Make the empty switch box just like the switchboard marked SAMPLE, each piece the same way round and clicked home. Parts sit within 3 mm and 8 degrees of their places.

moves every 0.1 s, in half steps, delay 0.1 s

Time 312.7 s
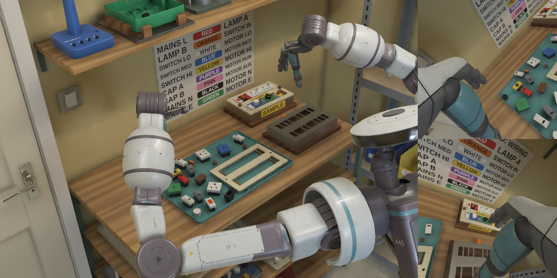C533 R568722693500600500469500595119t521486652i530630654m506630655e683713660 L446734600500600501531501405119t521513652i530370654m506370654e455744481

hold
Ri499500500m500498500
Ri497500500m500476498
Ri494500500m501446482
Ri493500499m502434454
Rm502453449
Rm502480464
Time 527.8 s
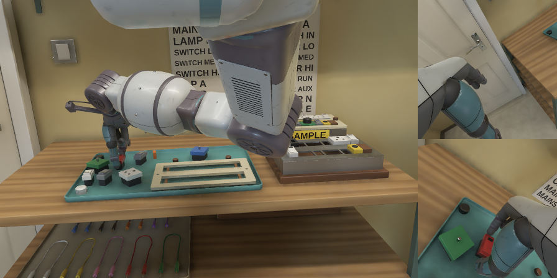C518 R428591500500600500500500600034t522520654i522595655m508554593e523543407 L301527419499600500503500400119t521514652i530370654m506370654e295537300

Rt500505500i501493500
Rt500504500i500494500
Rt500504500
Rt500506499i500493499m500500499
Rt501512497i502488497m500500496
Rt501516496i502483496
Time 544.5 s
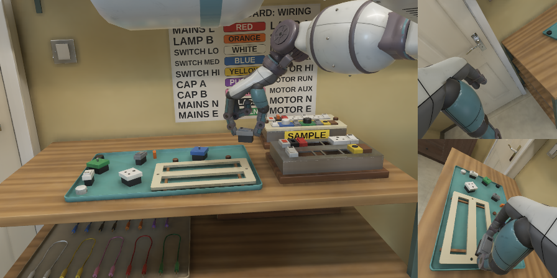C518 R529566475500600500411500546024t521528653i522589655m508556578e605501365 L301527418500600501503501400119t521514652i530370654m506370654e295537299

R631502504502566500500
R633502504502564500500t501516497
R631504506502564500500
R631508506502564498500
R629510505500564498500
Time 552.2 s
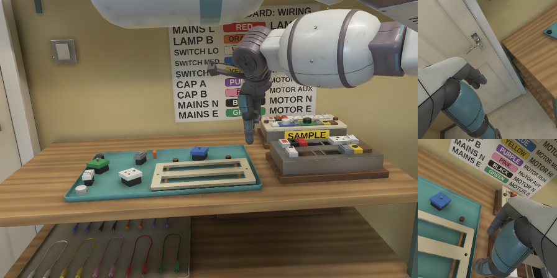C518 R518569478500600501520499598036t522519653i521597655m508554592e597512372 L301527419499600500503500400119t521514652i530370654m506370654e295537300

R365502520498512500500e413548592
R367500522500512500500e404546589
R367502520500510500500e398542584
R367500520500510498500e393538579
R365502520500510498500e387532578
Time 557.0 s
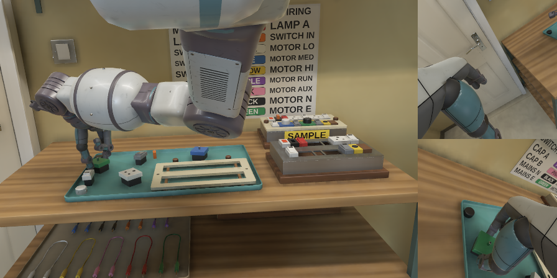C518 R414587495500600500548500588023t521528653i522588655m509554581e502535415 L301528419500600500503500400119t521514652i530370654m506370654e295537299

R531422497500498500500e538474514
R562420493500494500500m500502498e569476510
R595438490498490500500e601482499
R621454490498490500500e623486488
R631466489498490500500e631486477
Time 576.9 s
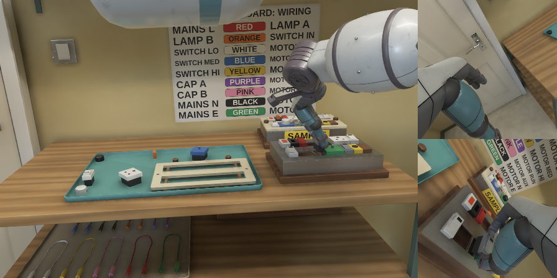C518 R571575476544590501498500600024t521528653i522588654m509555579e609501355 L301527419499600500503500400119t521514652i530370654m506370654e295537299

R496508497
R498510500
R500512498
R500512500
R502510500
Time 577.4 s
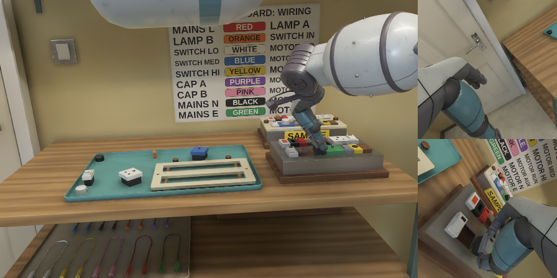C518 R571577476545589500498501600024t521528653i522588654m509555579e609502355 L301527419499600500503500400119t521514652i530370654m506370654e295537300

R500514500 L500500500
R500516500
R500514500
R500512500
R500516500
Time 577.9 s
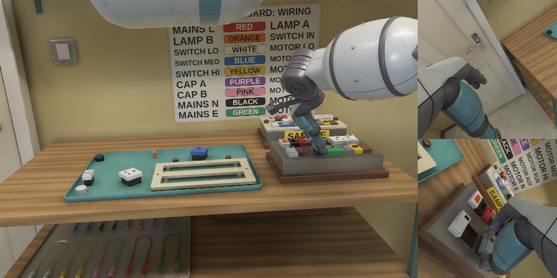C518 R571580476545589500498501600023t521528653i522589654m509555579e608503356 L301527418500600500503500400119t521514652i530370654m506370654e295537299

R500516500
R500500500
hold
hold
L500500500
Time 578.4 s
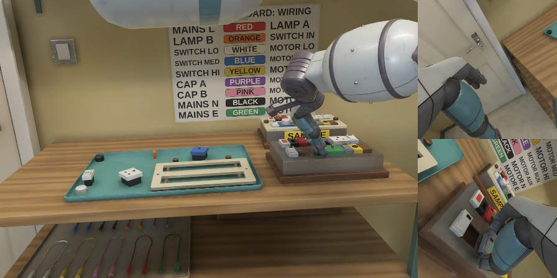C518 R571581476545589500498501600023t521528653i522589654m509555579e608503356 L301527419499600500503500400119t521514652i530370654m506370654e295537299

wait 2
Rt503515497i502485497m500501500
R500500500t501507499i501493499
R500498500t499500500i500501500m500499500
Rt500499500m500499500
R500496500
R500494500t500499500i500501500
R500492500t500499500
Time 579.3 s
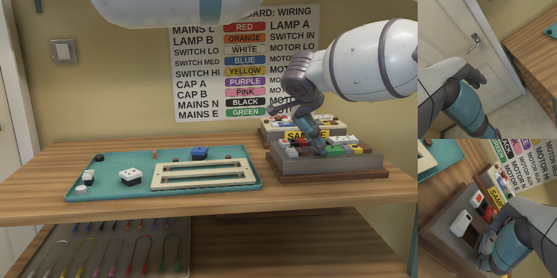C518 R571580476545589500498501600027t521526653i522591655m509555579e608503356 L301528419499600500503500400119t521514652i530370654m506370654e295537299

R500488500t500494500i500505500m500500501
R502482500t500493500i499506500m500499507
R502476500t500495500i499504500m500498509
R502474500501500506500m500499509
R504480499499500532500m500501507
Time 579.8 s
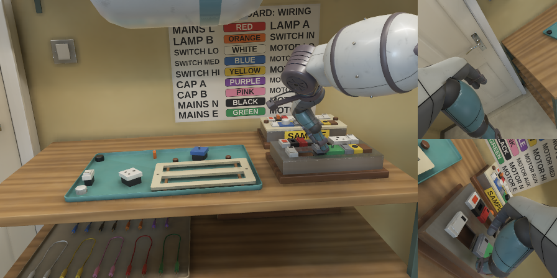C518 R571576476545589500498501600035t521520653i521597655m509553587e609501355 L301528419499600500503500400119t521514652i530370654m506370654e295537299

R510486498497500558500
R516490498498500566500m500501503
R514492500501500559500
R508496501503500537500
R502500502502500516500
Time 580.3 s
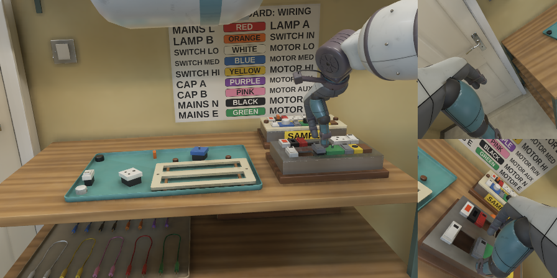C518 R572573476503600500497500600036t521519653i521597655m509554593e614494345 L301527418500600501503501400119t521514652i530370654m506370654e295537299

R498502502
hold
R502498498
R502492486
R502486474
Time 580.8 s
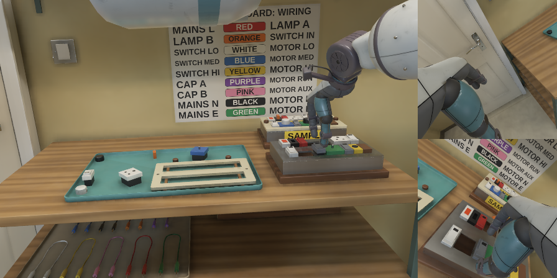C518 R571573476500600501497499600036t521519653i521597655m509554593e614493344 L301528419500600500503500400119t521514652i530370654m506370654e295537299

R504492462
R503504456
R504512460
R502510474
R502516486
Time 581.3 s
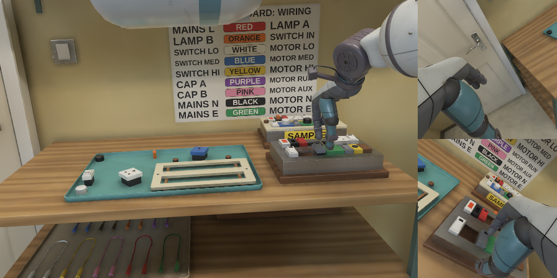C518 R572572466500600501497499600036t521519653i521597655m509554593e617488337 L301528418500600501503501400119t521514652i530370654m506370654e295537299

R501524496
R500528500
R498528502
R498532498
R498534498i500501500
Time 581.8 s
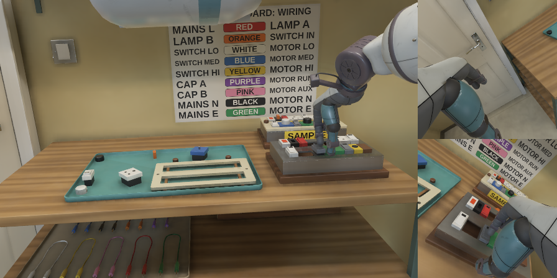C518 R572576466500600503497497600036t521519653i521596654m509554593e617489337 L301528418500600501503501400119t521514652i530370654m506370654e295537299

hold
R498520500
R498502498i500502501
R498484498
R498480502
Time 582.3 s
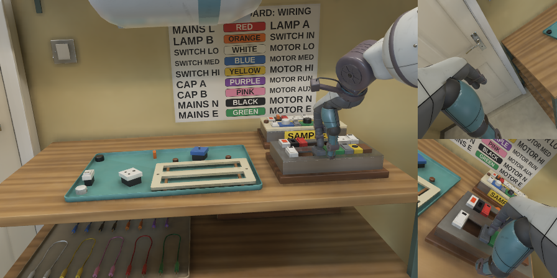C518 R572577465500600502497498600036t521519653i521597654m509554593e617489337 L301528418500600500503500400119t521514652i530370654m506370654e295537299

hold
Ri500499500
hold
R498498502
R487488508500494500500
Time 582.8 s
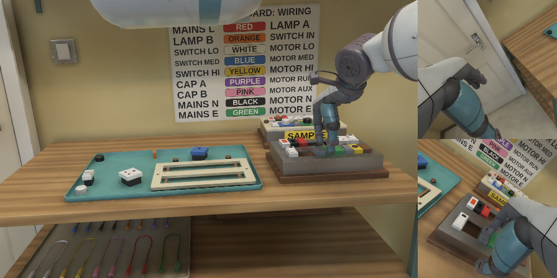C518 R572574465500600501497499600036t521519653i521597655m509554593e617489337 L301527418499600501503501400119t521514652i530370654m506370654e295537299

R469476518500486500500
R443474532500476500500e488516539
R418482546498466500500e479530560
R398492557498456500500e468544578
R387496564500452500500e461550587
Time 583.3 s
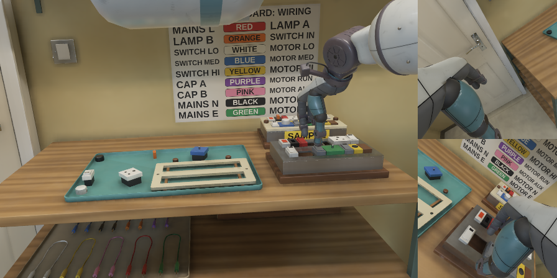C518 R556569474500600500473500596036t521519653i521597655m509554593e613494349 L301527418499600501503501400119t521514652i530370654m506370654e295537299

R383500565500450500500
R383498567500450500500
R383496567502450500500
R383502565502450500500
R383506565500450500500
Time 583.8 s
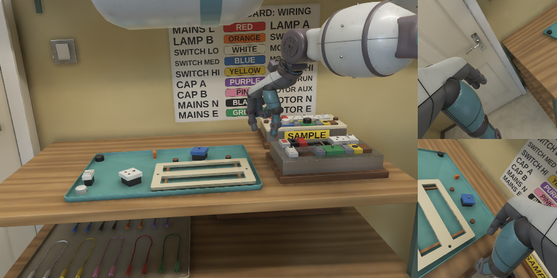C518 R529569490500600500438500578036t521519653i521597655m509554593e598507374 L301527419499600500503500400119t521514652i530370654m506370654e295537299

R383504565500450500500e409528606
R383506565500450500500e399522606
R387512564500452500500e390520601
R396522557500456500500e389522590
R412528547502462500500e398518574
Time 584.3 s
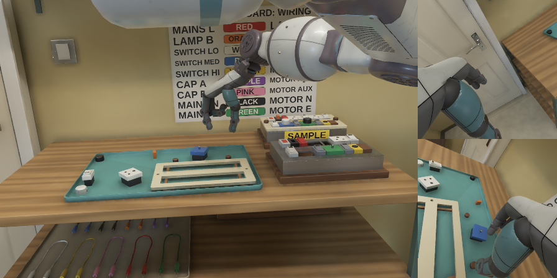C518 R500572506500600499410500544036t521519653i521597655m509554593e571514400 L301528419499600500503500400119t521514652i530370654m506370654e295537299

R440538533502474500500
R464544521502486498500
R487542508500494498500
R496532499
R502516500
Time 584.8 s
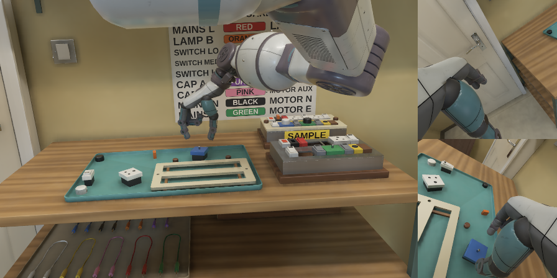C518 R489581513500600500404500528036t521519653i521597655m509554593e558518408 L301528419499600500503500400119t521514652i530370654m506370654e295537299

hold
hold
hold
R500512498
R498526498
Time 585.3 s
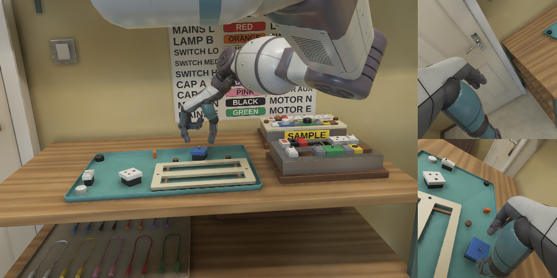C518 R489582513500600500404500528036t521519653i521597655m509554593e558518407 L301528418499600500503500400119t521514652i530370654m506370654e295537299

R498538498
R500536500
R502530500
R500520500
hold
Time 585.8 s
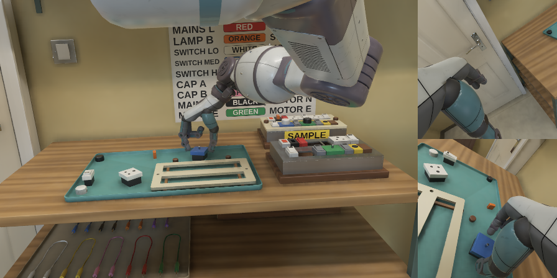C518 R489591513500600500404500528036t521519653i521597655m509554593e556522407 L301528419499600500503500400119t521514652i530370654m506370654e295537299

hold
hold
Rt500503500i500496500
Rt500507500i500493500
Rt500510500
Rt500504500i501494500
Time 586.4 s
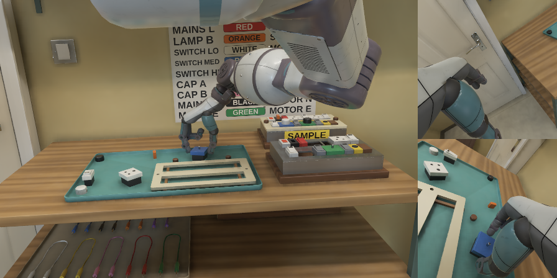C518 R489591513500600500404500528029t521524653i522592655m509554593e556522407 L301528419499600500503500400119t521514652i530370654m506370654e295537299

Rt500503500i501495500
Ri501495499
Rt501509498i501490498m500500497
Rt502516497i502485497m500499496
Rt502516497i502485497
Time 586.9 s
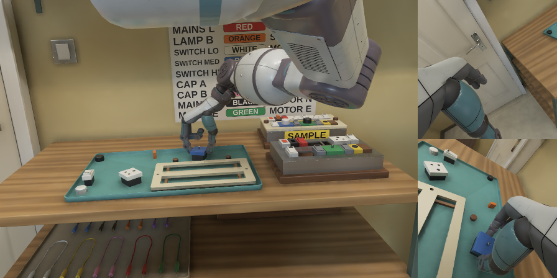C518 R489591513500600500404500528024t521527653i522588655m509554590e556522407 L301528418499600500503500400119t521514652i530370654m506370654e295537299

Rt502517497i502483497m500500496
Rm500500496
Rm500500496
Rm500500496
R500488498
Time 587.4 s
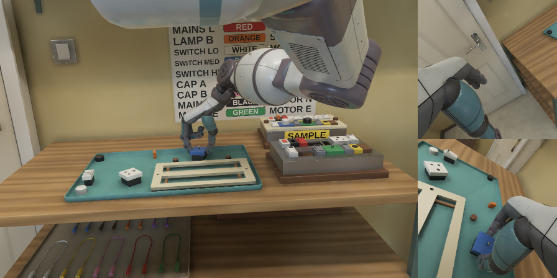C518 R489591513500600500404500528023t521527653i522588655m509554584e556522407 L301528418499600500503500400119t521514652i530370654m506370654e295537299

R500466498m500500496e514480500
R507438497500504500500e529470498
R519416493500508500500m500501497e544462490
R542416478500520500500
R574424465500536500500
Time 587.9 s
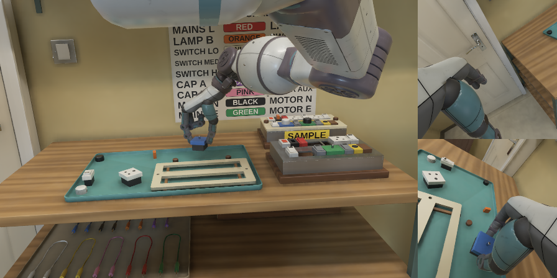C518 R492576511501600500406500535024t522527653i522588655m509555580e565515404 L301528419500600500503500400119t521514652i530370654m506370654e295537299

R601446450500548500500
R614466444500554500500
R616478443500556500500e608466403
R616488443500556500500e596464401
R616494443500556500500e586464402
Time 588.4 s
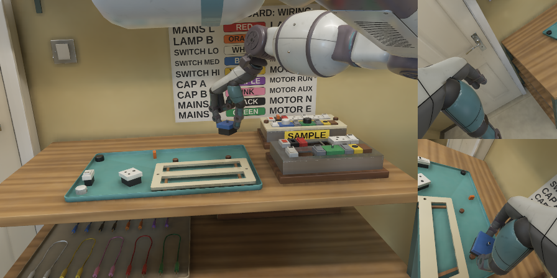C518 R520567497502600500432501573024t522527653i522588655m509555579e593507381 L301528418500600501503501400119t521514652i530370654m506370654e295537299

R616496445500556500500e575464402
R618502443500558500500
R618502443500558500500
R611508446500554498500
R598514452500548498500
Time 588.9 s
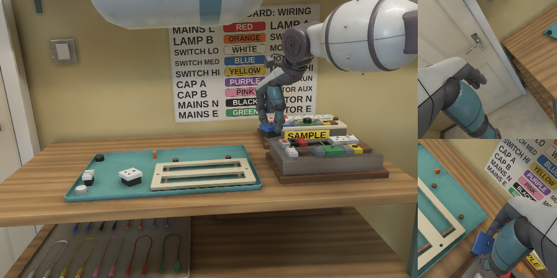C518 R550567482502600500476500597024t522527653i522588655m509555579e609498357 L301527418500600501503501400119t521514652i530370654m506370654e295537299

R577520461500538498500
R557528472500528498500
R533534485500518498500
R515532494
R504522499500502500500
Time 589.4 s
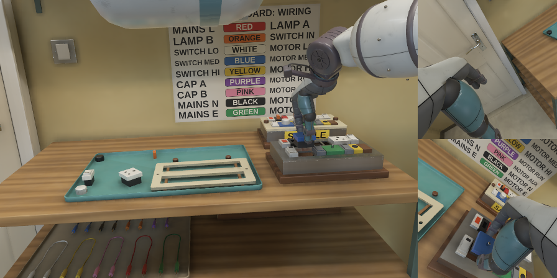C518 R562573476503600500498500600024t522527653i522588655m509555579e612496349 L301528418500600501503501400119t521514652i530370654m506370654e295537299

hold
hold
hold
hold
R500502500
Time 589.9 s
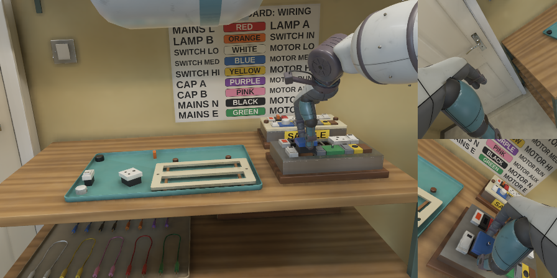C518 R563575476503600500498500600024t522527653i522588655m509555579e612496349 L301528418499600500503500400119t521514652i530370654m506370654e295537299

R498504502
R498506500
R498508500
R500510500
R500512500
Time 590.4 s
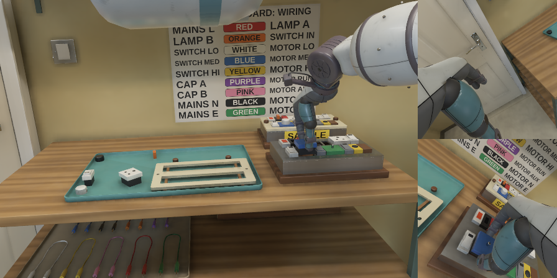C518 R562577476503600500498500600024t522527653i522588655m509555579e612497349 L301528418499600500503500400119t521514652i530370654m506370654e295537299

R500512500
R500512500
R500510500
R500510500
R500510500
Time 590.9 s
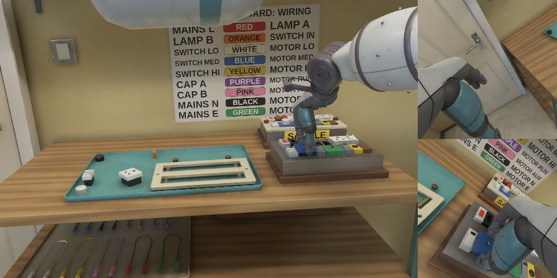C518 R562579476503600500498500600024t522527653i522588655m509555579e612498349 L301528419499600500503500400119t521514652i530370654m506370654e295537299

R500512500
R500512500
R500512500
R500514498t502516497i502485497m500501499
R500500502500500500500
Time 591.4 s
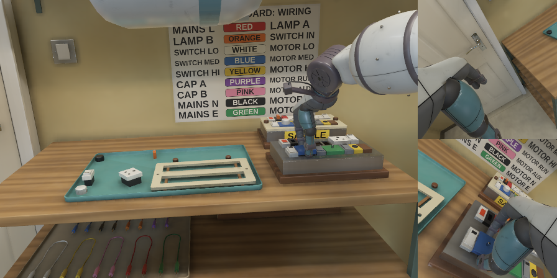C518 R562581476503600501498499600024t521527653i522588655m509555579e611499349 L301528418500600501503501400119t521514652i530370654m506370654e295537299

R500500500
hold
hold
hold
hold
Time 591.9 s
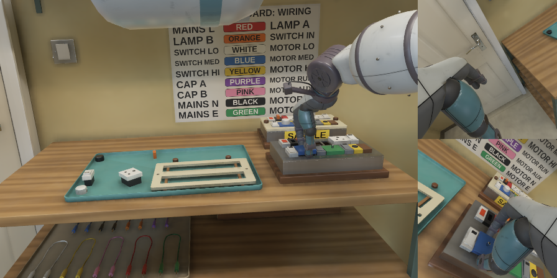C518 R562580476503600501498499600024t521527653i522588655m509556578e612499349 L301528418499600500503500400119t521514652i530370654m506370654e295537299

R500500500t501512498i501488498
R500498500t501505499i501496499
Rt500499500i500501500
R500494500
R500486500t500499500
R500480500i500501500
R500476500t500498500i499502500
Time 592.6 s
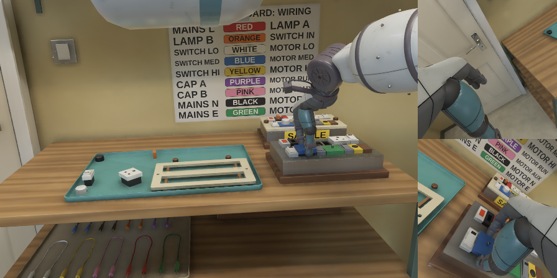C518 R562578476503600501498499600028t521525653i522590655m509556578e612498349 L301528419499600500503500400119t521514652i530370654m506370654e295537299

R500478500t500494500i499507500m500499504
R500484500t500495500i499505500m500500507
Rt500498500m500500507
Ri500500499m500500508
Rm500499506
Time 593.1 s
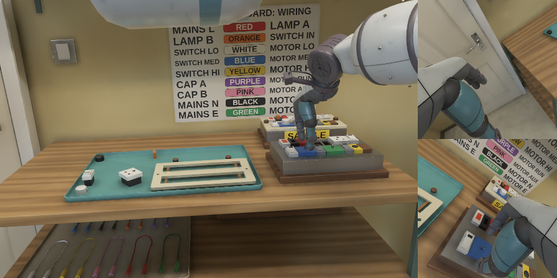C518 R562575476503600501498499600035t521520653i521595655m509556586e612497348 L301528418499600500503500400119t521514652i530370654m506370654e295537299

Rt500503500i500497500m500499506
R500500502t500506500i501493500
R500498502t500509500i501490500
Rt500511500i501489500
Rt500511500i501489500
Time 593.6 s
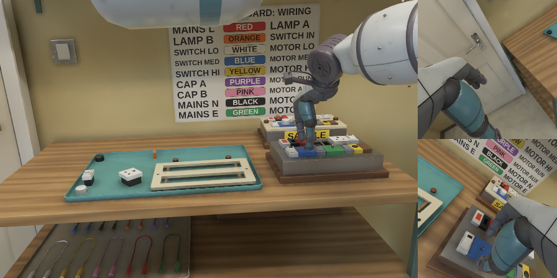C518 R562575476503600501498499600022t521528653i522587655m509554593e612497349 L301528418499600500503500400119t521514652i530370654m506370654e295537299

R500502500t500510500i501489500
Rt500510500i501495500
Rt500504500i501495500
Rt500504500
R500502500t500503499i500495499m500500499
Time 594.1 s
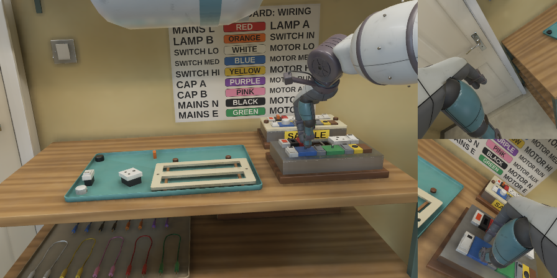C518 R562575476503600501498499600003t522541654i524574655m509554593e612497349 L301528418499600500503500400119t521514652i530370654m506370654e295537299

Rt500501500i500499500m500500501
hold
Rm500500501
hold
R500504500t500501500
R500514500
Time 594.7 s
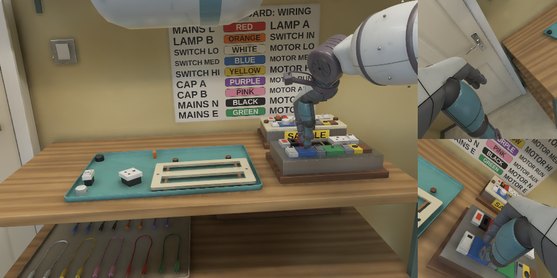C518 R562575476503600501498499600001t521542654i524573655m509554593e612497349 L301528418499600500503500400119t521514652i530370654m506370654e295537299

R500524500
R500526500
R502524498
R502526498
R502520500
